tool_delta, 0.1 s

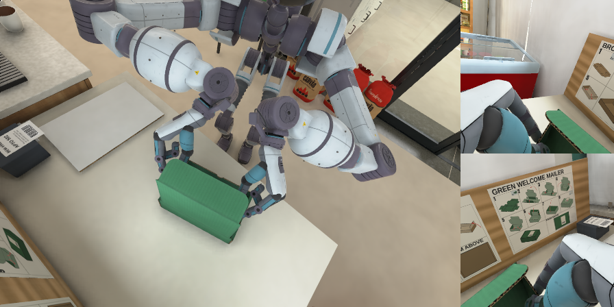R -63 550 258, 3 71 -70, -100 0 -5, 0, tips 26 48 153, 23 76 156, 9 56 79. L 120 548 171, -56 70 -43, -61 0 79, 0, tips 26 -46 153, 24 -75 156, 9 -55 79. Base. Camera 740, 14 85 50, 99 -16 0

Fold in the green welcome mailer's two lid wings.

R497507498513501488507t497489500i500503498m500500502 L496493498487499512507t497509500i500496498m500499504 B500500500
